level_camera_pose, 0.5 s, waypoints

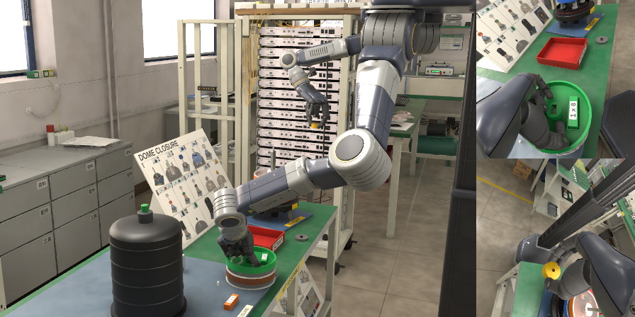R 273 323 1761, 0 100 0, 71 0 -70, 24, tips 14 25 124, 23 64 125, 6 64 125, -10 43 56, -22 42 51. L 37 558 1162, 37 92 11, 30 -1 -95, 27, tips 16 -18 107, 16 -76 108, 6 -43 72, -10 -41 62, -21 -39 56. Base. Camera 611, 0 25 97, 100 0 0
R568581690500600500571500430024t500500500i500500500m500500500r500500500l500500500 L509640540537592511530499405027t500500500i500500500m500500500r500500500l500500500 B500500500

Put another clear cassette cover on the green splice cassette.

R568581690500600500571500430009t501517496i499490497m500493497 L510630544537592509527499404027t500501500m500500502r500500504l500500504
